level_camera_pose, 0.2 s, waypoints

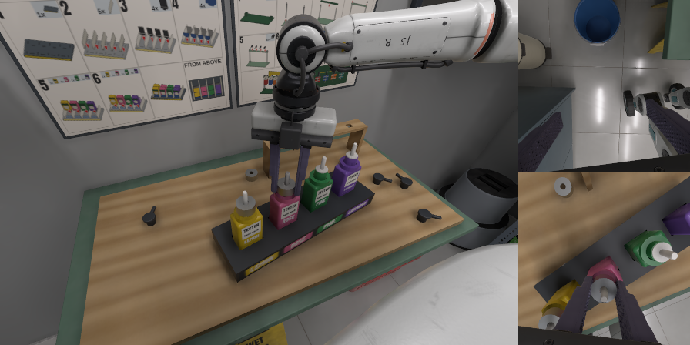R 55 342 342, 0 100 0, 98 0 -20, 35. L -400 408 -122, 0 100 0, 85 0 53, 128. Base. Head -32 42. Camera 506, 0 67 75, 100 0 0
R514586336500600500598500480035 L400602219500600500585500553128 B500500500 E500500

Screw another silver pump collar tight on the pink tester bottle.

R514586336500600500580500440021 L400602220
